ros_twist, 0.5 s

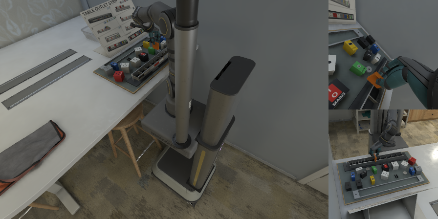R 392 -239 1116, 1 0 -100, 0 -100 0, 5, tips 13 31 104, 18 48 105, 3 49 105. Base. Camera -245 470 1607, 42 -48 -77, -80 -60 -6

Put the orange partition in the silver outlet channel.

twist: {linear: {x: -0.048, y: -0.042, z: -0.037}, angular: {x: 0.00, y: 0.00, z: 0.00}}
gripper: {position: 0.000}
thumb: {thumb_x: 0.000, thumb_y: 0.000, thumb_z: 0.000}
index: {index_x: 0.000, index_y: 0.000, index_z: 0.000}
middle: {middle_x: 0.000, middle_y: 0.000, middle_z: 0.000}
cmd_vel: {linear: {x: 0.000, y: 0.000}, angular: {z: 0.000}}
